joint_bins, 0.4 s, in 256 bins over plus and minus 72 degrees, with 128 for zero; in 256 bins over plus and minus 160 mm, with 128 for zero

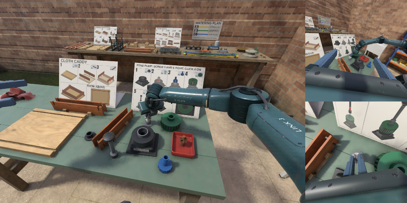R joints 81 21 -96 71 -113 59 44, 635 -90 874, 43 9 -90, 23 -97 1, 11. L joints 36 53 -3 82 -49 82 -60, 504 316 1142, 28 -96 -7, -96 -29 2, 110. Torso joints 394. Base. Camera 115 -16 1338, 80 -15 -59, -19 -98 0

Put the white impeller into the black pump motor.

133 130 130 133 131 134 127 1 128 128 128 128 128 128 128 255 128 128 128 128
